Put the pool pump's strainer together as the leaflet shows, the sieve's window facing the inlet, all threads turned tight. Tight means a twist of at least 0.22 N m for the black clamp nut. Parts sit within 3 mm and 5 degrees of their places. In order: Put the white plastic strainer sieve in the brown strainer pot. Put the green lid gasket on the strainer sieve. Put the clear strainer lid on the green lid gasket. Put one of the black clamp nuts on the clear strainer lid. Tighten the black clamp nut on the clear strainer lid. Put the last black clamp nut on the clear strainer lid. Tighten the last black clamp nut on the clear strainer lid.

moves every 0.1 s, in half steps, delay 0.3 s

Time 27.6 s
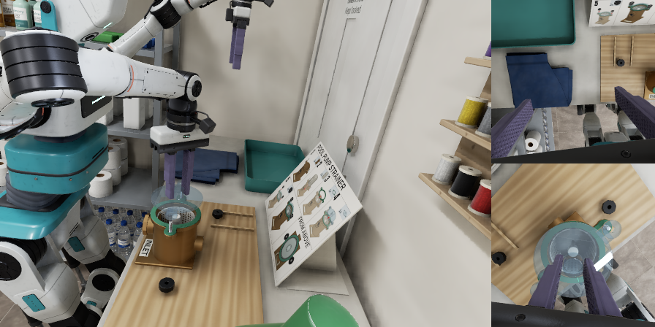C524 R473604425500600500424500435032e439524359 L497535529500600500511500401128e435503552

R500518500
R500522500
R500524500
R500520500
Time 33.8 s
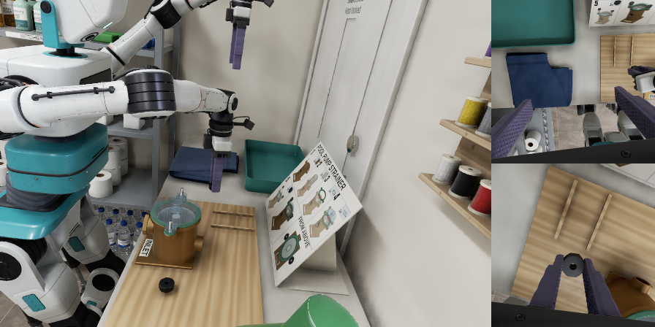C524 R493617466501600501525501403030e462537400 L497535529500600500511500401128e435503552

R451456451499466503500
R453458450498466501500
R453466450498466501500
R459492458499468503500
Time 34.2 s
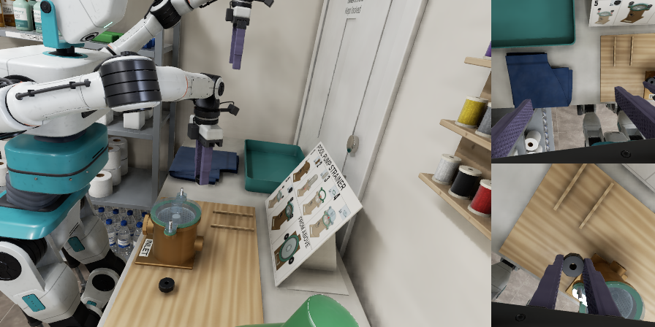C524 R483607456501600501549500413030e457530387 L497535529500600500511500401128e435503552

R471516469499472503500
R486518485498484501500
R496506496500496500500
hold
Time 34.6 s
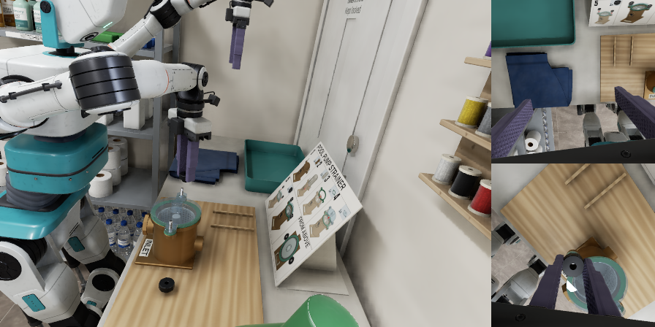C524 R474603446501600500569500428030e452529375 L497535529500600500511500401128e435503552

hold
R501510502
R501518502e502500504
R500518500
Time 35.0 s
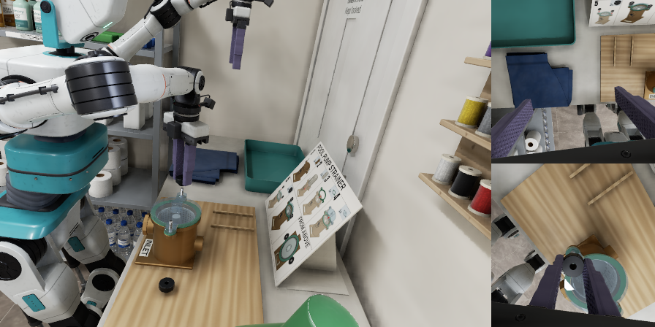C524 R472604444500600500572500431030e451530372 L497535529500600500511500401128e435503552

R500514500
R500516500
R500516500
R500514500
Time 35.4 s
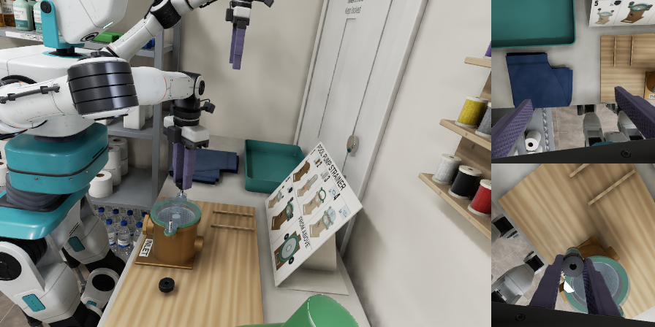C524 R473607445500600500572500431030e452530373 L497535529500600500511500401128e435503552

R502512499
hold
R500504500
hold
